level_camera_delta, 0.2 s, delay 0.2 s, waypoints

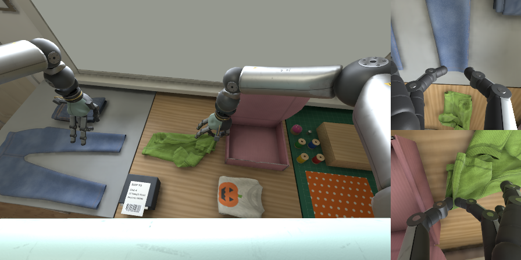R 87 668 400, -9 100 2, -98 -9 16, 0, tips 0 -12 143, 23 78 145, 0 5 143, -23 77 145. L -424 606 421, -2 100 -6, 20 6 98, 28, tips 0 23 145, 23 -100 131, 0 -22 147, -23 -102 129. Base. Head 0 57. Camera 748, 0 84 54, 100 0 0

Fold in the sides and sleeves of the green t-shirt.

R510505525499500497500t500514494i500500500m500485492r500501500 L500499500500501500501t500500500i500499498m500501500r500500500 B499501500
